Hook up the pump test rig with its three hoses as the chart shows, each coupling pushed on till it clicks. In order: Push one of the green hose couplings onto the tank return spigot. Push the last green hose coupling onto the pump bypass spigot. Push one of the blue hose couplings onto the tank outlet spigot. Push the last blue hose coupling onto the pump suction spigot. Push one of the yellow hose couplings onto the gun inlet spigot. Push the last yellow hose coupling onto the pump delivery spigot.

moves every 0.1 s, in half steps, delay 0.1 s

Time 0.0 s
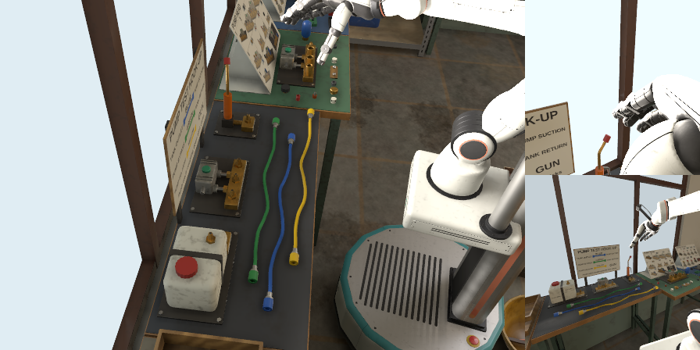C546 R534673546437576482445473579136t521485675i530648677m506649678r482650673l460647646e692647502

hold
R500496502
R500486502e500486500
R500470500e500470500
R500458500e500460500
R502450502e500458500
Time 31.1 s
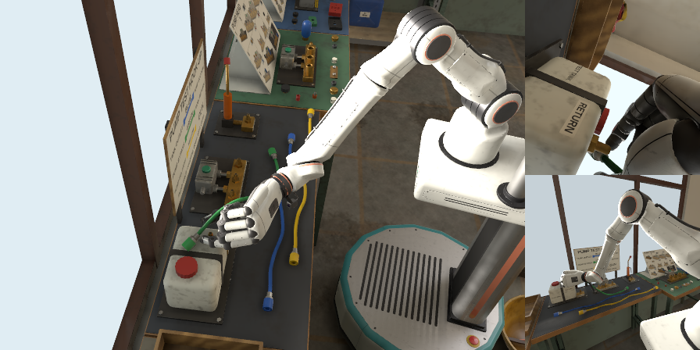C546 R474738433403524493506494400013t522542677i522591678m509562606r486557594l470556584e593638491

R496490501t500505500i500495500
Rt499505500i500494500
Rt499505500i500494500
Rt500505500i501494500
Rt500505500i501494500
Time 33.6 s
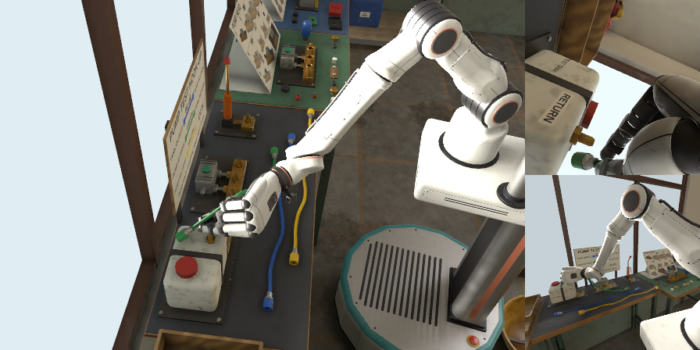C546 R475731433403524493506494400000t521554678i523575679m509564589r486560580l469560572e597633493

R516468499t501514496i502487496
R510476500
R506486501
Rt501515495i502486495
Rt501516495
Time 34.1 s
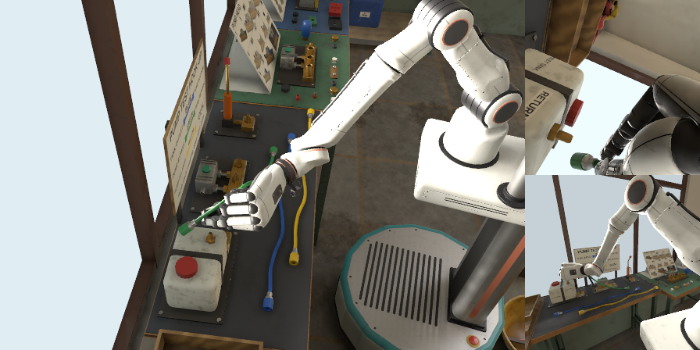C546 R477726433403524493506494400000t521554678i523575679m509564589r486560580l469560572e600630493

hold
Rt501516495
Ri503484495
Rt502517495
R504496501i503483494
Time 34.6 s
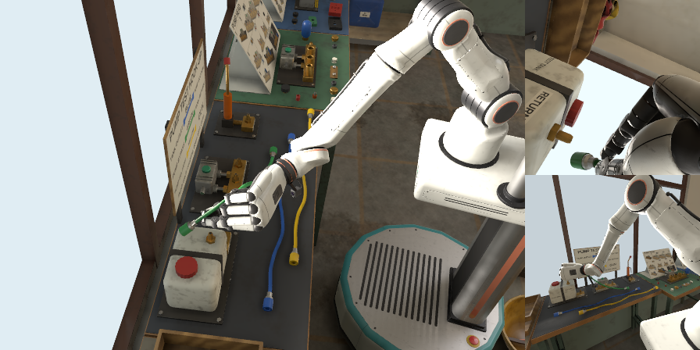C546 R477726433403524493506494400000t522554678i524575679m509564589r486560580l469560572e600630493

R506496501t501518494
R516492501i502483494
R526488499t501518494
R538484496500502498500t501519494i503481493
R543482493497502497500t501520493i503480493
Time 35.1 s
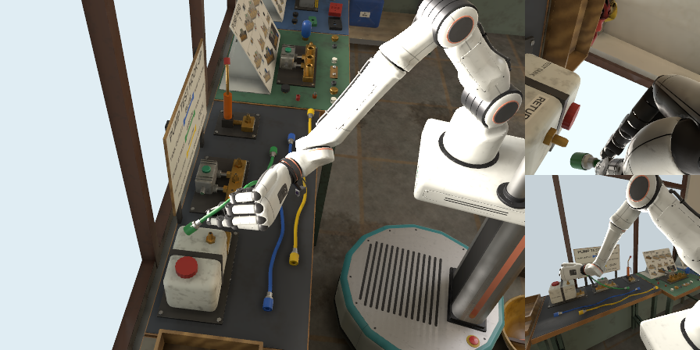C546 R483724432403525493505494400000t521555678i524575679m509564589r486560580l469560572e604627493

R541484491490504492500t502522492i504479492
R531486491485506485500i504479492
R522490489480508482500
R518494488477510478500
R518498488477510476500
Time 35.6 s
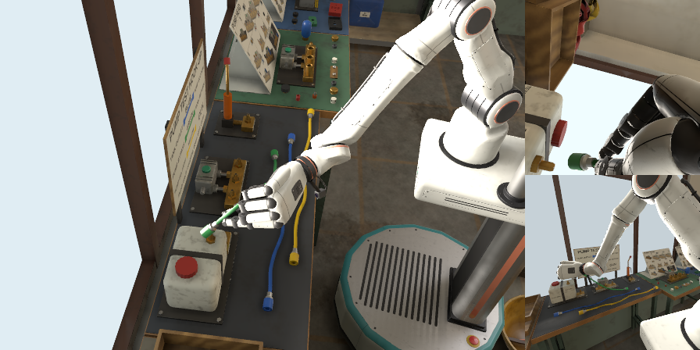C546 R490722429408539494496476403000t522555677i525574679m509564589r486560580l469560572e610623493

R516498490477510476500
R516500490477510476500
R515500493475510477500
R513504495477512476500
R513506495477512476500
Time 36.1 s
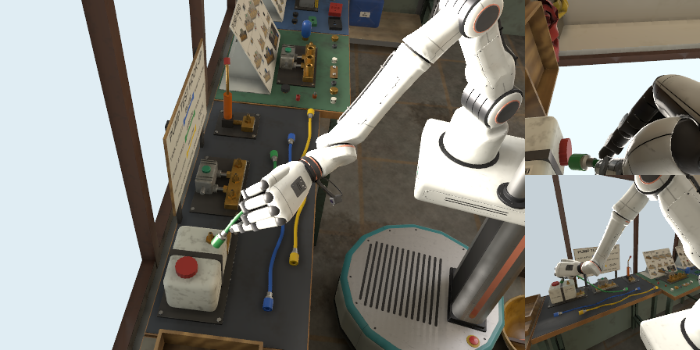C546 R494725426419558492478458412000t522555677i525574679m509564589r486560580l469560572e613621492

R513508493477510476500
R511510496477510476500
R510510498477512476500
R510512498477512476500
R510514498477512476500
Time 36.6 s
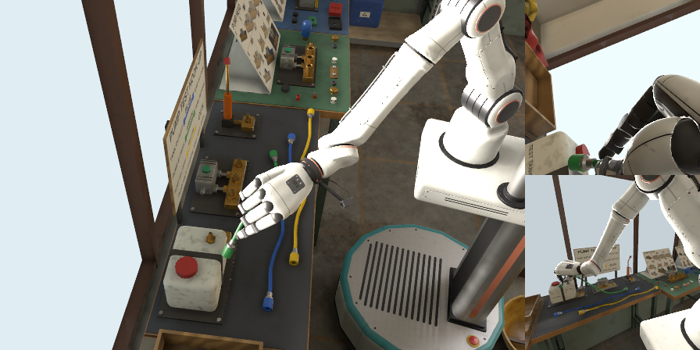C546 R497728424431571486461447425000t522555677i525574679m509564589r486560580l469560572e613621492

R508516498477512476500
R506516499477512476500
R506518499479512476500
R506518499479512476500
R506520501477512476500
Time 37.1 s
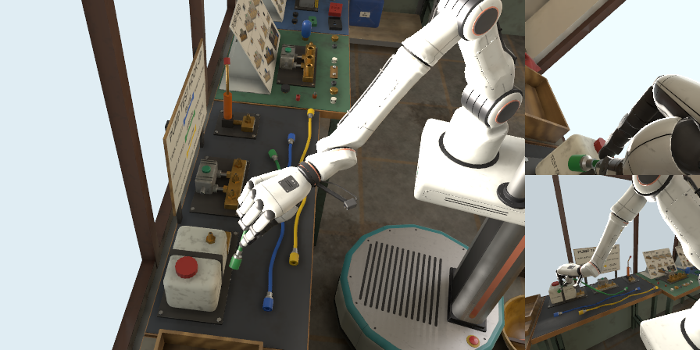C546 R499734423447581476440444443000t522555677i525574679m509564589r486560580l469560572e611623491

R504520501477514476500
R502522502479514476500
R502522500479512476500
R504522501479512478500
R504524501479514478500
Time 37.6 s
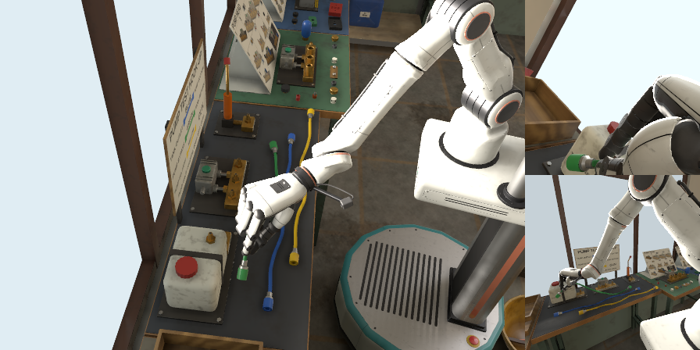C546 R500742422464585462420451465000t522555677i525574679m509564589r486560580l469560572e607625490

R502524502477514478500
R502524502477514476500
R502526502479514476500
R502526500479514478500
R504526499479514476500
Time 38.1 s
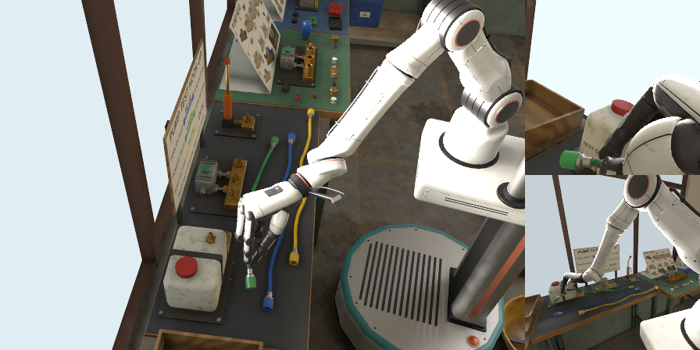C546 R501749421476583449408463484000t522555677i525574679m509564589r486560580l469560572e603629489

R504526501479514476500
R504526501479514478500
R504528501479514478500
R504526499479514476500
R504526501479514478500
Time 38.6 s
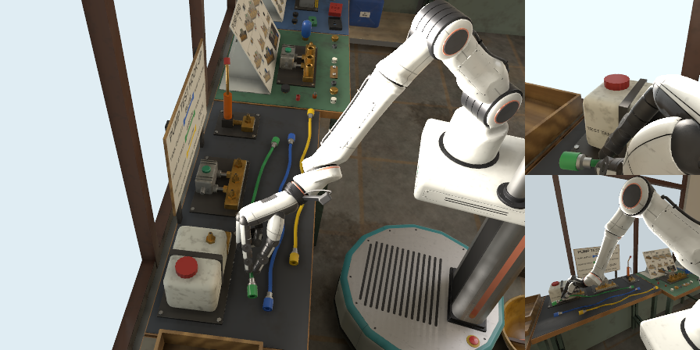C546 R502757420487575435401484502000t522555677i525574679m509564589r486560580l469560572e598634488

R504528501479514480500
R504532501484510483500
R502534502489508488500
R502534502494504493500
R504534501497502497500
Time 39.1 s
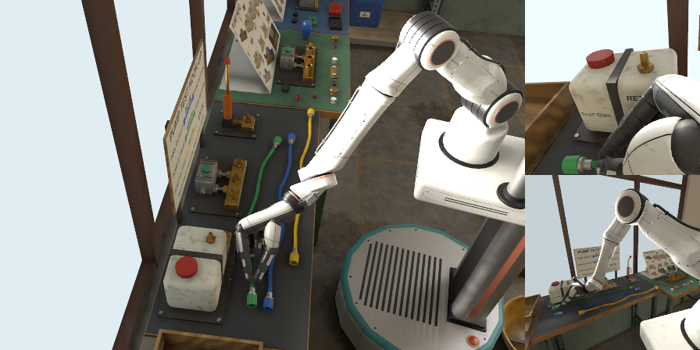C546 R503766419491567426401499511000t521555677i525574679m509564589r486560580l469560572e593640487

R502526502
R502516502
R502506502
R502502502
hold
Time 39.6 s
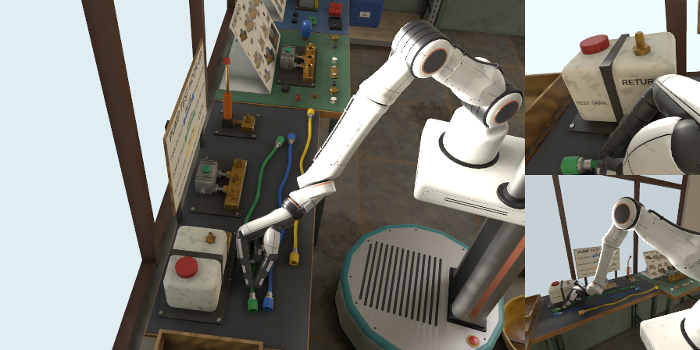C546 R503770419491566426401500512000t521555677i525574679m509564589r486560580l469560572e591643486

hold
hold
R500498502t502521493
R498502502t501514495i500488495m500499503r500500502l501499502
R497502503t500498498i497506499m500499508r500496505l502496504
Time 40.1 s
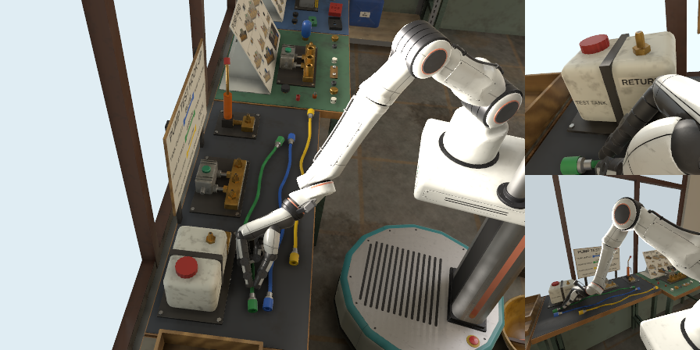C546 R502771419491567426401500512000t521555677i525574679m509564590r486560580l469559573e590644486

R497502503t501485499i496522501m500498514r500496509l501497510
Rt502483500i498519499m499501508r500498510l500498506
Rm499502505r500500507l500499503
Rt500495500i500503499m500500503r500501504l500500503
Rm500499502l500500504
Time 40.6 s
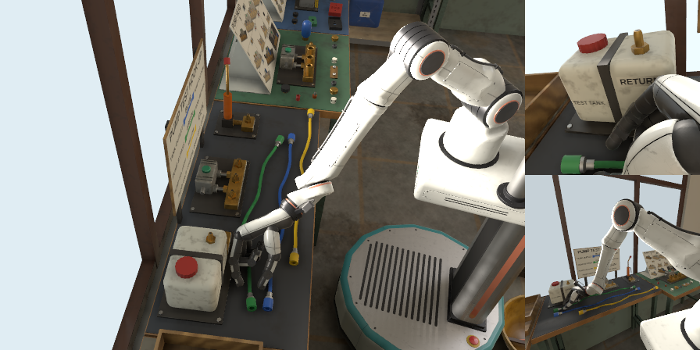C546 R501771419491567426401500512020t522538677i522595678m509564603r486557593l470555582e590644486

R502496500m500499501
R502490502m500499501l501500503
R502476502
R502464502500498500500t500501500m500499501l501500500
R508460498504492499500l500500499
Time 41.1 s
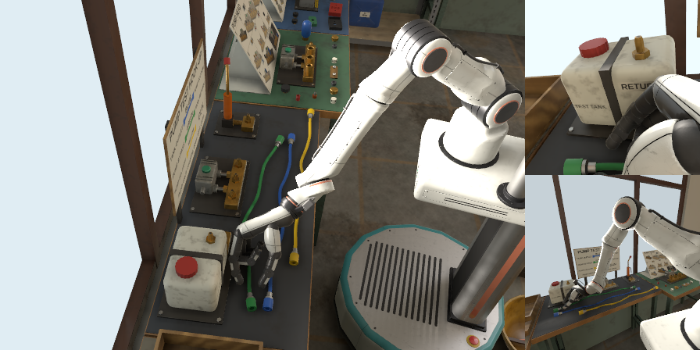C546 R501767419491567426401500512019t522538676i522595678m509562605r486557594l470555586e592641487

R514462499508486500500
R518466498512482499500
R520472498514480499500
R514484499510484500500
R509492502506490499500
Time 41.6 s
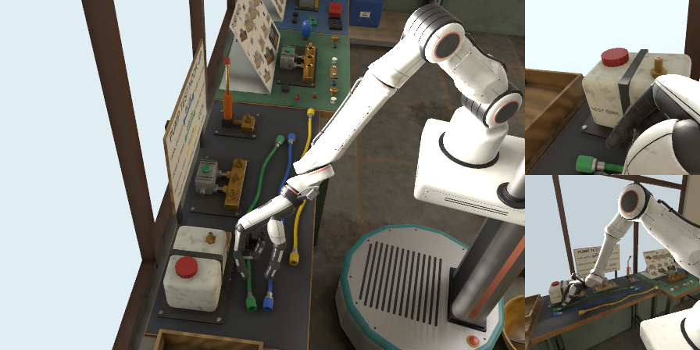C546 R506760419501574432400499497018t522539676i522594678m509562606r486557593l470555585e596635490

hold
R502496502
hold
hold
R502498498
R498502492t500504499i500496499m500500499r500500499l500500499
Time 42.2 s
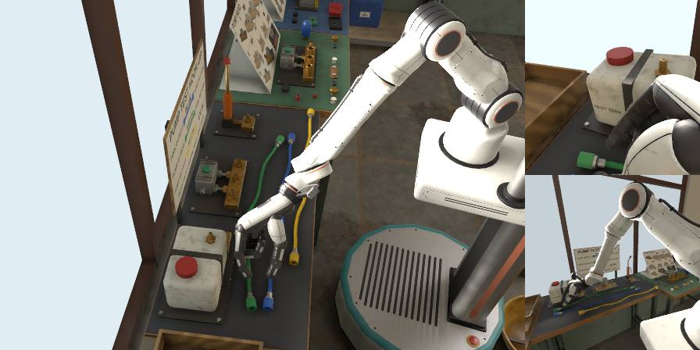C546 R506760419503574433400500495018t522539676i522595678m509562606r486557593l470555585e597635490

R489510478500504500500t500501500i500499500m499500500r500500501
R481518467t500502500i500498500r499500500
R480526461500504502500t501508498i501493498m500500497r500500497l500501497
R483528467500506502500t499500500i499500500m501500500r500500501l500500501
R491528477t500501500i500499500m500500501r500500501l501500501
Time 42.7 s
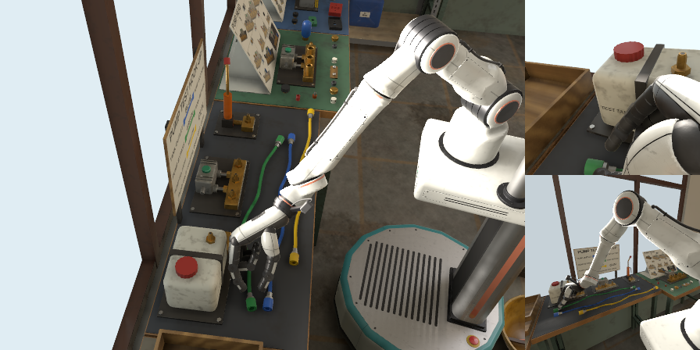C546 R501766410501574433400500498009t522545675i522589677m509562603r486557592l469556583e593642484

R498526488t500505499i500494499m500500498r500501498l501500498
R497522495t500499500i500501500m500500501r500500501l501500500
R495514495t500504499i500497499m500500499r500500499l500500499
R493510497t499494502i499504502m500501502r500500502l500500502
R496508499i499503501
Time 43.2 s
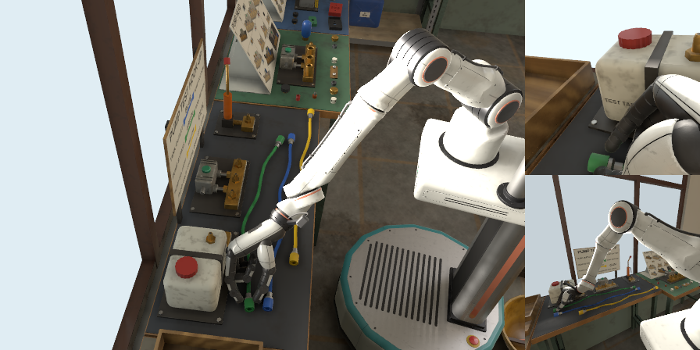C546 R499772408501575433400500499011t522544676i522590678m509562604r486557593l470556584e590647482

R498502500i499503501
R500498500t500499500
R500498500
hold
Rm499499501
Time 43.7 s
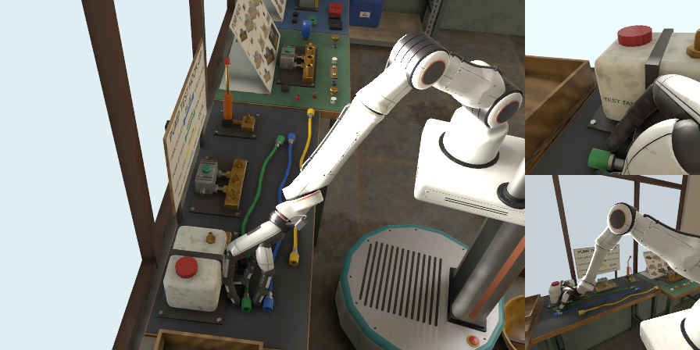C546 R499773408500575433400499500015t521541677i521592678m509562605r486557594l470556585e590647482

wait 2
R502500502i501500500m499500500
hold
R502502502
R502504500
R502498502500500500500
Rt499499500
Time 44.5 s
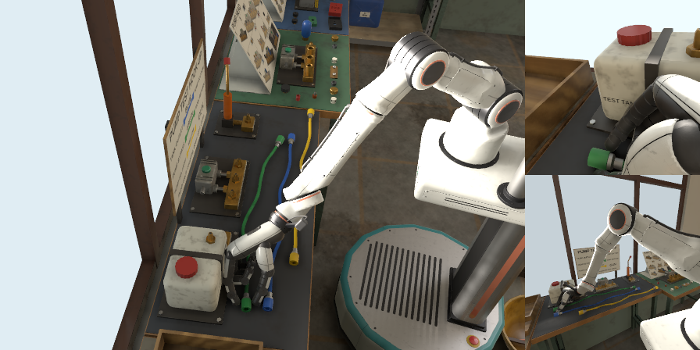C546 R499773408499575434400499500014t522541676i523592678m508562606r486557594l470556585e590647481

hold
Rm499500500
hold
Ri501500500
R502498500500498498500m498500499
R503498497500496498500
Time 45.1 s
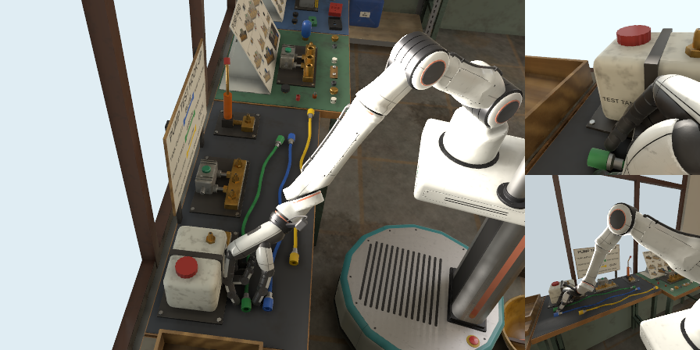C546 R499773408500575433400500500014t522541676i524591678m507562606r486557594l470556585e590648482

R507498496500496498500t498499500i501501500
Ri501501500m499500500
Ri501501500m499500500
Rt499499501i501501500m499500500
Rm499500500
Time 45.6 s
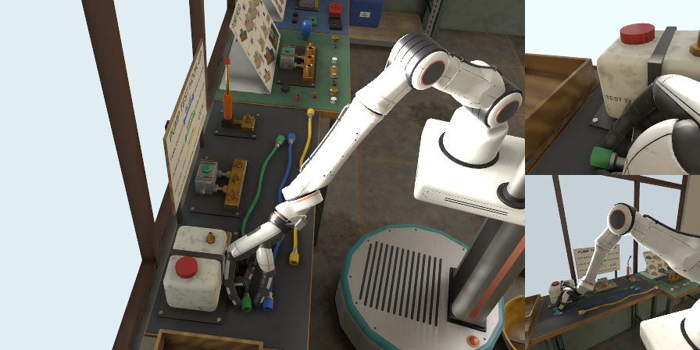C546 R499773407501574433400500498014t521541676i526591678m505562606r486557594l470556585e590648482

Rm499500500
R502500500t499498500i500501500m499500500
Rm499500500
Ri501501500m498500500
Rt500505500i500499500m499500500
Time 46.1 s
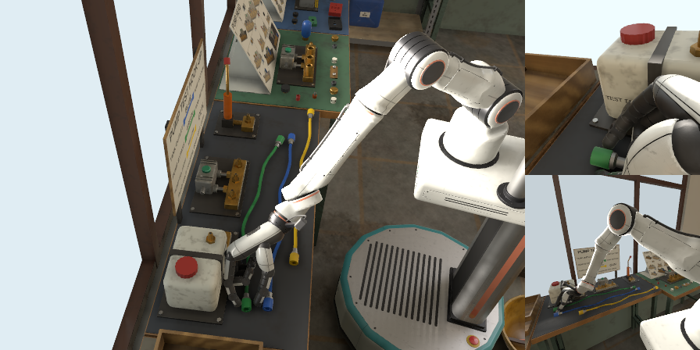C546 R499773407502574433400501498014t521541677i528591678m504562606r486557594l470556585e589648482

hold
Rt500506500i499500500m499500500
R502500502500500500500t499505500i500499500
Rt499505500m498500500
R502498502t499506500i501500500
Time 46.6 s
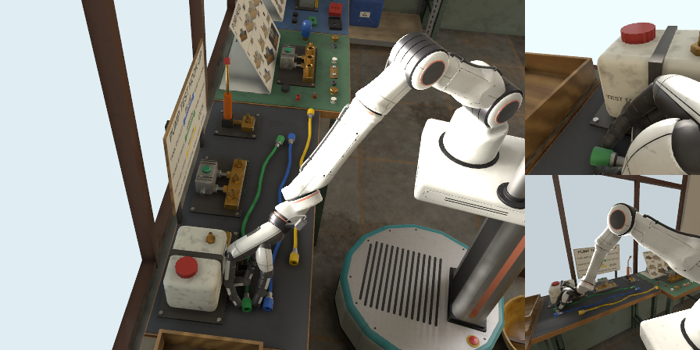C546 R500773407502574433400501498008t522547677i529590678m503562606r486558594l470556585e589648482

Rt499506499i499503500m500499500
Rt499510497i498495498m502500498r500500498l500500499
Rt501519493i499483494m503499495r500500496l500500496
Rt501518493i500480493r500500496l501501496
Rt501509497i498488497m502500495r500500496l501501496
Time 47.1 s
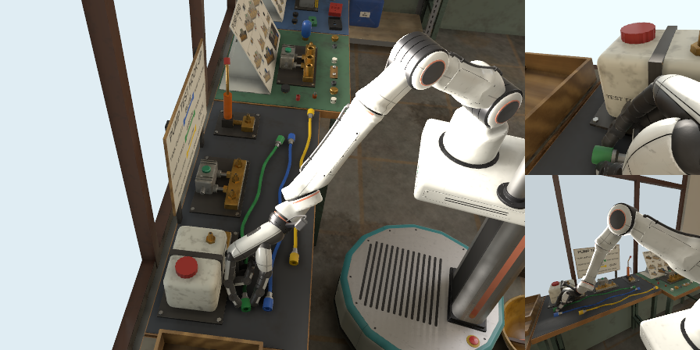C546 R500773407502574433400501498002t521553676i529590677m505561601r486557590l470556581e590648482

Rt502508497i497490497m502500495r500500496l501501497
Ri497489497m502500496r500500496l501501497
Rt502512496i499486496m501500496r499501496l500501497
Rt501509497i499489497m501500496r499501496l500501497
Rt501511497i500488497m501500496r500501496l500501497
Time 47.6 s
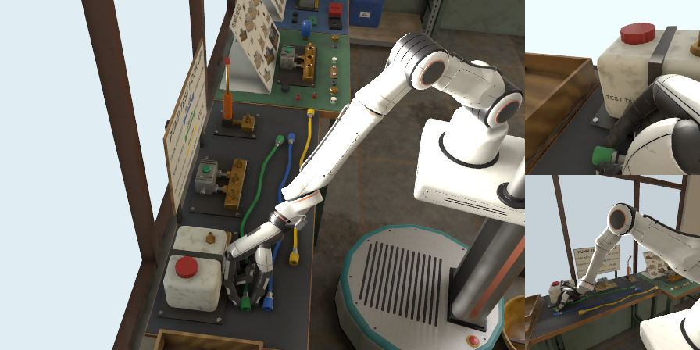C546 R500773407502574433400501498003t522552676i524591677m508561594r486558584l470558576e590648482

Rt501514496i501485496m501501496r500501496l500501497
Rt501517494i502482494l500501497
Rt502520493i502479493m500502498r499502498
Rt502523492i502476492
Rt502525491i503475491r500502499
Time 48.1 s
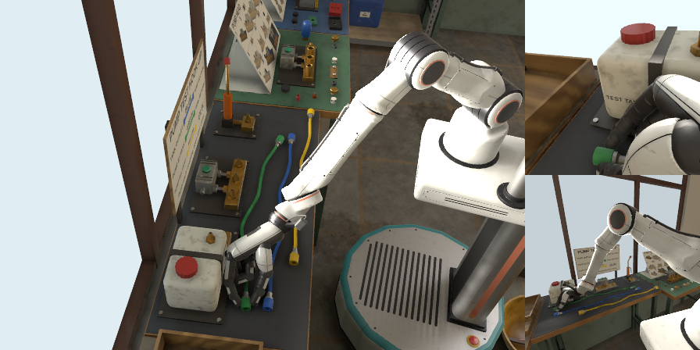C546 R500773407502574433400501498003t521552676i523590677m509563589r486560580l469560572e590647482

hold
hold
R502498502t502524491
R502494500
R502484502
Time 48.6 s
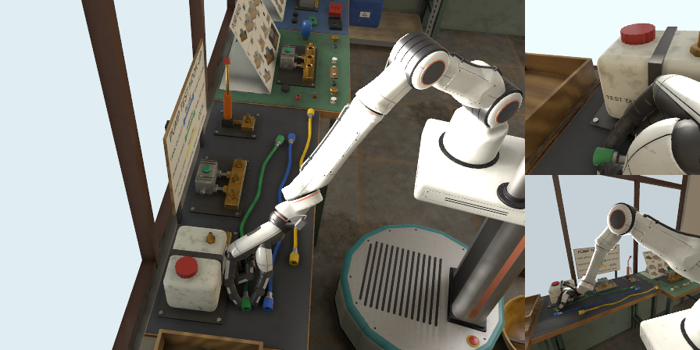C546 R500773407502575433400501498003t519552676i524589677m509564589r486561579l469560572e590647482

R502472502500498502500t503521492i502478492m500501499
R505458503503496505500t503514496i501485496r499501499
R507452505504492511500t502508498i500490497
R512456508508486519500
R512460510509482523500t502511497i501488497
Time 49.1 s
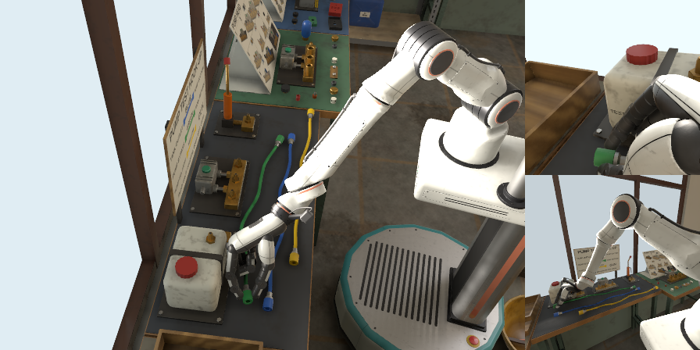C546 R501763409498578437401490490005t518551676i523589677m509565588r485561579l469560572e594641484

R511462512509478525500t503515496i502486496
R509466512510478527500t502517494i502483494
R505470513512478526500t503520493i503480493
R503470514512476526500t503523492i503478492
R501470512511476524500t504525490i503476491
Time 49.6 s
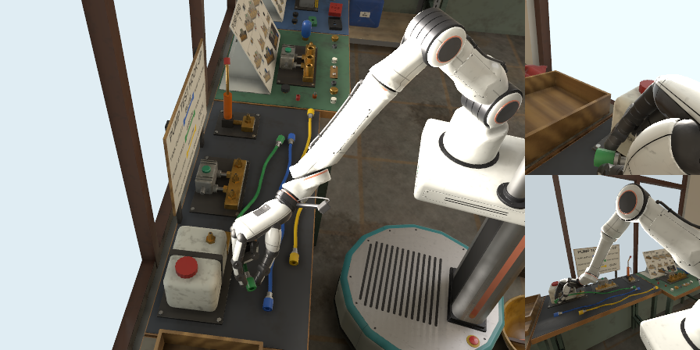C546 R502754412491583445411469468004t518551676i523589677m509565588r485561579l469560572e597636488

R499474513511478524500
R497474513513478524500t504523492i503478492
R495474513515480523500t503519494i503482494
R493474514515480523500t503522493i503479493
R493476516517480523500t503520494i502481494
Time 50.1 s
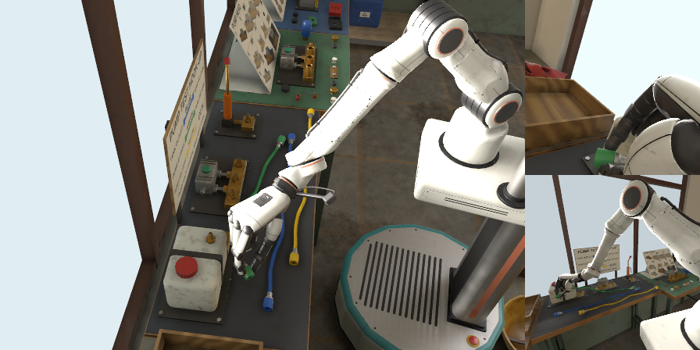C546 R500749416482587454426457449004t518551676i523588677m509565588r485561579l469560572e598633491

R493478514517482523500t503516495i502485495
R492476512519482523500t503515496i502486496
R495478513519482523500t503512497i502488497
R493478516521484524500
R493478516523484522500t501513496
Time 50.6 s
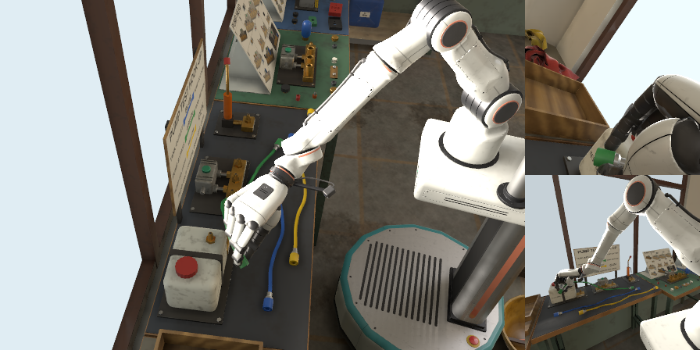C546 R496744420469589466446454429005t519551677i523589677m509565588r485561579l469560572e600630493

R493478514523484522500t500511496i501490497
R493478514523486522500t500513496i501488496
R494478511523486522500t501511497i501490497
R494480511525486521500t501513496i502488496
R495480513525486521500t501512496i501490497
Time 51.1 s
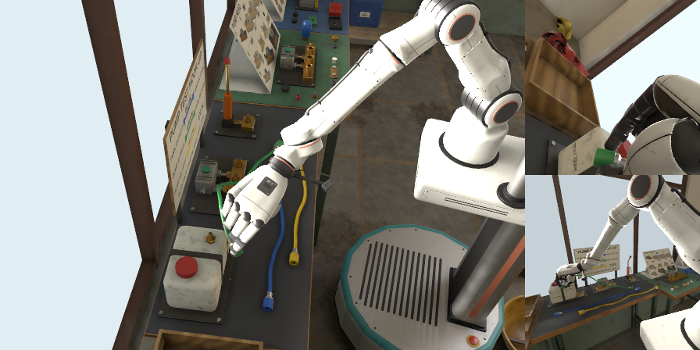C546 R493739424455587481466463414005t518550676i523589677m509565588r485561579l469560572e604627494

R493480514525484521500t501513496i501489497
R493482514525484521500t501511497i501490498
R493482514523484520500i501490497
R493480516523482520500t500511497
R491482516523482522500
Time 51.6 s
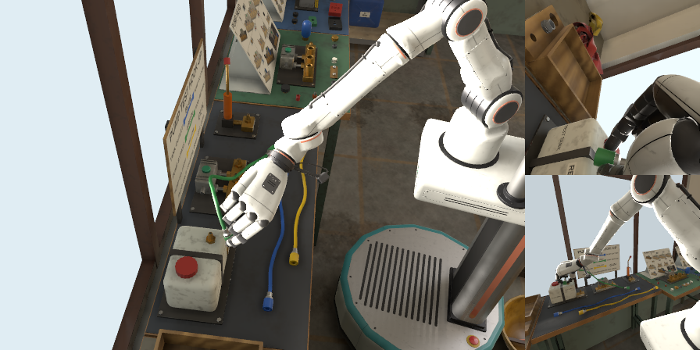C546 R489733429440579492486479403005t518550676i522589677m509565588r485561579l469560572e606625495

R489486517523482522500
R489486517521480520500
R489484517518480519500
R492488512515484515500t501514495i502487496r500500501
R494490509512488510500t500513496i502489497r500501500
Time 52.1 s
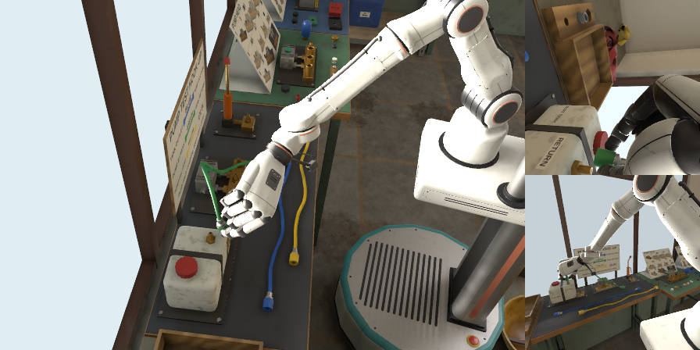C546 R485730432427568494505497400005t518551676i522589677m509565588r485561579l469560572e607624496

R497494507507494505500t500511496i501490497r500500499
R501496504503498503500t500511497i501490497
Rt501511497r499500500
hold
hold
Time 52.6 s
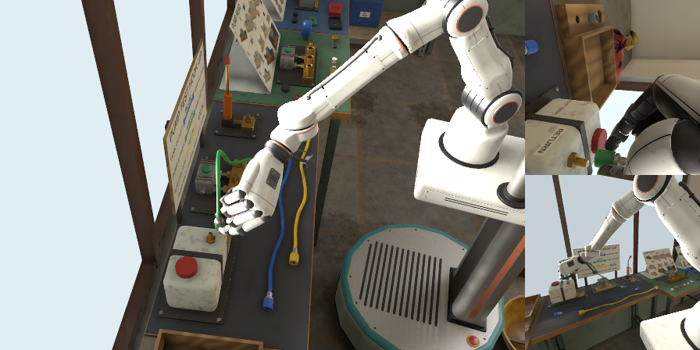C546 R485729433426566494508500400005t517551676i522589677m509565588r485561579l469560572e607624497

hold
hold
hold
hold
hold
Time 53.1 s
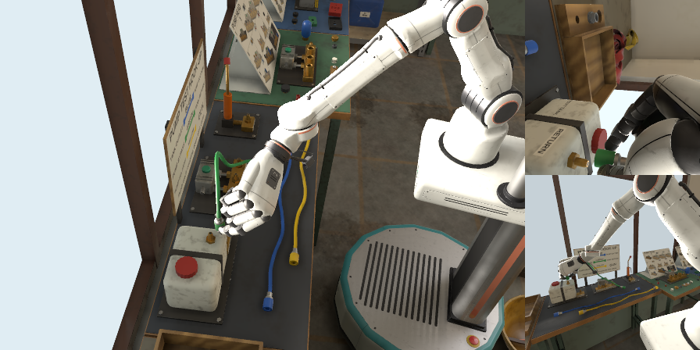C546 R485729433426567494508500400005t517551676i522589677m509565588r485561579l469560572e607624497

hold
R500498502
R496498501497502503500
R488502501493504508500
R482506500492506510500t501513496i502488497
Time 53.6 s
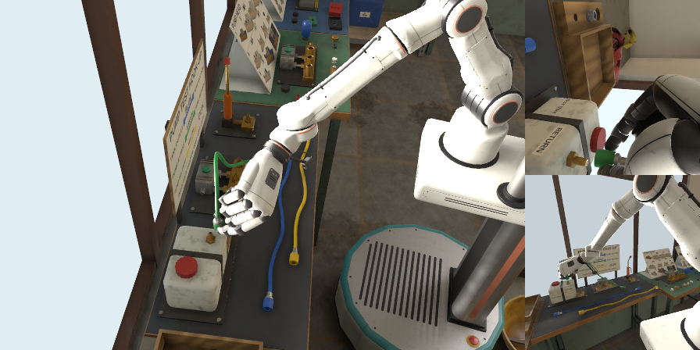C546 R483729433424565494507498400005t517551676i522589677m509565588r485561579l469560572e606625496

R482508502494504509500t501516495i502485495
R486506501496504509500t502518494i503483494
R492504502t503521493i503480493
Rt503518494i502484495
Rt502517495i501485496r500500499
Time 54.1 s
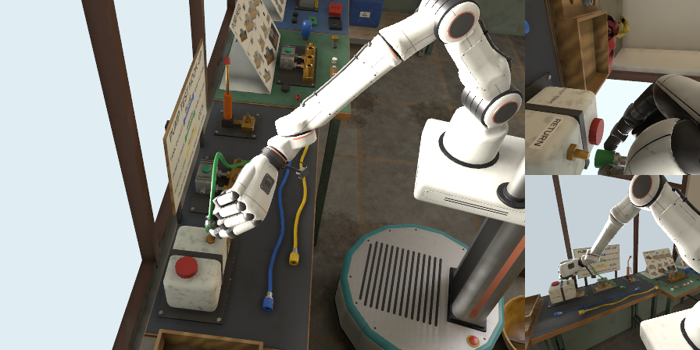C546 R479731433421560494504495400004t516551676i523588677m509565588r485561579l469560572e603627496

Rt502511497i501491498
R502498502
hold
hold
hold
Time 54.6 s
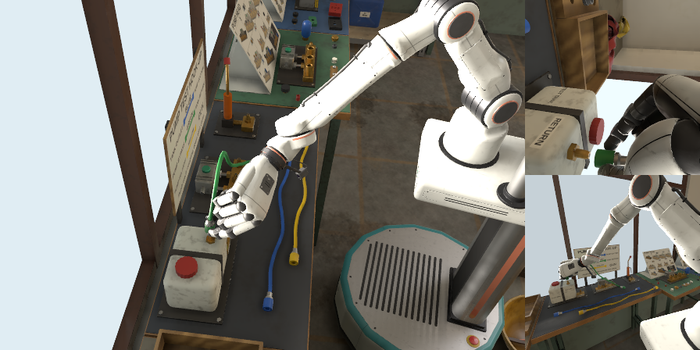C546 R479732433420560494504495400004t517551676i523589677m509565588r485561579l469560572e603627496

hold
hold
hold
hold
hold
